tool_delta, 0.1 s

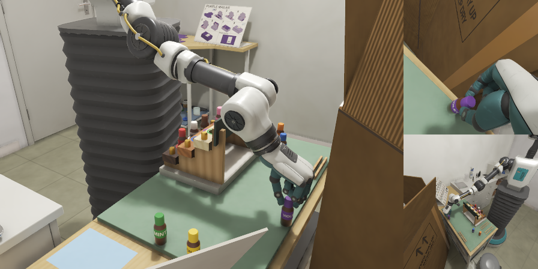R 184 440 589, 0 100 0, 95 0 -32, 6, tips 15 31 124, 16 60 125, 7 44 65, -10 41 58, -22 41 53. Base. Camera 513, 0 43 90, 100 0 0

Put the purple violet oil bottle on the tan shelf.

R500500488500500499494t502511497i502490497m500501498r500500500l500501499 B500500500
